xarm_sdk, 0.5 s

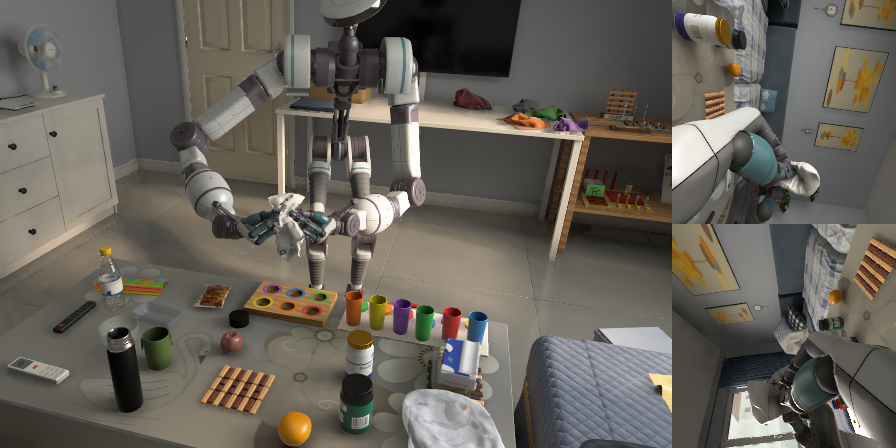R 727 -235 357, 13 81 58, 94 8 -32, 0, tips 17 50 153, 25 63 155, 9 56 79. L 726 -191 358, 20 -80 56, -94 0 34, 0, tips 21 -49 154, 25 -66 155, 9 -56 79. Camera 2145 -167 967, -91 7 -41, 6 100 3
right.set_servo_cartesian([726.6, -234.7, 356.9, -29.1, -48.5, -62.5])
right.set_gripper_position(0)
right.move_thumb(17.0, 49.7, 152.8)
right.move_index(25.5, 63.2, 154.7)
right.move_middle(8.7, 55.6, 78.9)
left.set_servo_cartesian([725.5, -191.4, 357.6, 31.0, -49.0, 65.3])
left.set_gripper_position(0)
left.move_thumb(20.7, -48.6, 154.2)
left.move_index(25.1, -65.8, 155.5)
left.move_middle(8.9, -55.7, 78.9)

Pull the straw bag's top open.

right.set_servo_cartesian([726.7, -234.6, 356.9, -29.2, -48.5, -62.4])
right.set_gripper_position(101)
right.move_thumb(22.3, 33.6, 152.9)
right.move_index(23.1, 82.9, 154.2)
right.move_middle(8.7, 54.2, 92.1)
left.set_servo_cartesian([725.6, -191.3, 357.7, 31.0, -49.0, 65.3])
left.move_thumb(25.2, -85.7, 137.3)
left.move_index(31.6, -30.2, 137.7)
left.move_middle(8.9, -55.5, 78.7)
